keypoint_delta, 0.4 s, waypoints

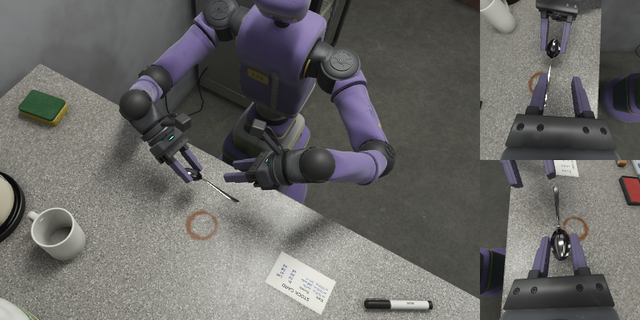R -58 788 420, 64 52 -57, -50 -27 -82, 28. L 32 755 406, -82 54 19, 42 33 84, 34. Camera 1786, 5 87 50, 100 -6 0

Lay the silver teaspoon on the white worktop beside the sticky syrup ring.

R533508452483496472471511490 L533489487499500501500500500
